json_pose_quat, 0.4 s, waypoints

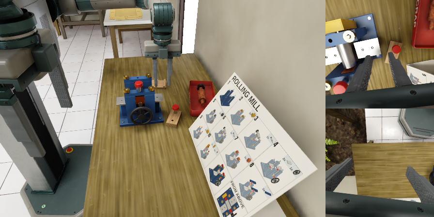R 368 -477 1139, 0 0 -100, 0 100 0, 128. L 578 -43 973, 0 0 -100, 99 10 0, 40. Base. Camera 593 -789 1424, -1 79 -62, 100 2 0
{"right": {"position": [0.368, -0.477, 1.139], "rotation": [0.001, 0.001, -1.000, -0.001], "gripper": 0.128}, "left": {"position": [0.578, -0.043, 0.973], "rotation": [0.002, -0.670, -0.742, 0.001], "gripper": 0.040}, "base": [0.000, 0.000, 0.000]}

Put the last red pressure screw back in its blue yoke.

{"left": {"position": [0.631, -0.051, 0.907], "rotation": [0.003, -0.260, -0.966, -0.001]}}
